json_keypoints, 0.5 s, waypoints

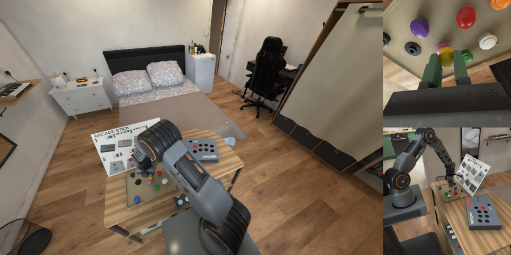R 465 214 86, -1 0 -100, -38 -92 0, 23. Base. Camera 16 133 817, 68 -30 -67, -40 -92 0
{"arm": {"points": [466.2, 213.6, 206.4, 473.5, 233.5, 86.4, 457.3, 194.0, 86.4]}, "base": [0.0, 0.0, 0.000]}

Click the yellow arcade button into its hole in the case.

{"arm": {"points": [515.5, 26.4, 228.5, 518.5, 35.2, 108.4, 510.8, 16.5, 108.5]}, "base": [0.1, 0.0, -0.001]}
